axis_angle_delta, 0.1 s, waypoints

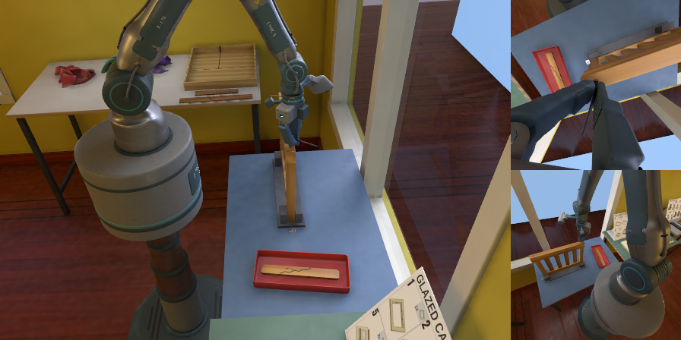R 478 48 363, 1 0 -100, 60 80 0, 4. Camera 381 -1001 1119, -2 77 -64, 100 -2 -6

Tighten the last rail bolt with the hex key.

position: -0.2 -0.3 -0.1; rotation: 0.00 0.01 -1.00 14.6; gripper: 0.0
